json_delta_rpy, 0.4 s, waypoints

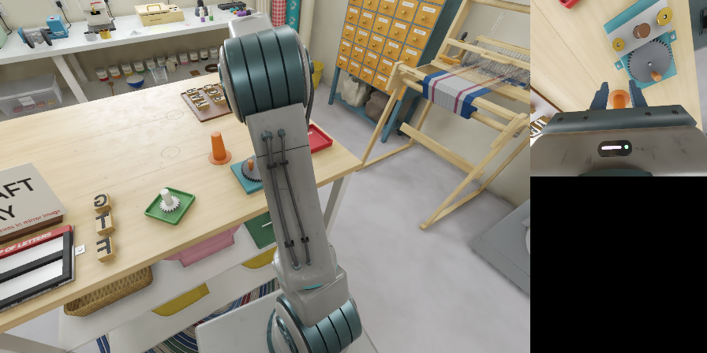R 577 -87 131, 0 0 -100, -95 30 0, 36. Base. Head -23 47. Camera -18 119 568, 63 -26 -73, -38 -92 0

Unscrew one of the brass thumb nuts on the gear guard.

{"arm": {"position": {"x": -20.0, "y": -52.3, "z": -37.3}, "rotation": {"roll": -0.1, "pitch": 0.1, "yaw": -50.5}}, "head": {"pan": 0.1, "tilt": -0.1}}
